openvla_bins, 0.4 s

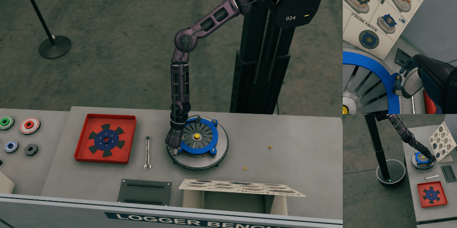R 29 154 1396, 8 58 81, -36 78 -52, 10, tips 13 23 91, 14 55 92, 6 36 62, -8 34 55, -18 33 50. Base. Camera 2170, -7 -58 -81

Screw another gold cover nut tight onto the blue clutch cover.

127 124 131 128 128 128 28 128 128 128 128 128 128 128 128 128 128 128 128 128 128 128 128 128 128
